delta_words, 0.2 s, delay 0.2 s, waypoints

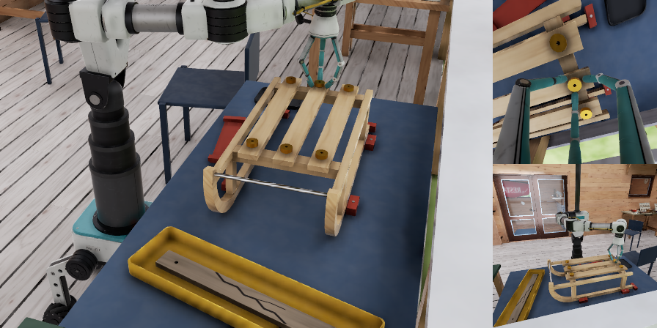R 216 719 1554, 0 100 0, 92 0 38, 37, tips 0 -25 199, 21 13 199, -21 12 199. Base. Camera 907, 0 54 84, 100 -1 0

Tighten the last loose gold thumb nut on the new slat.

R right 0 cw 2 close 10t500504500i496497500m503498500 B500500500
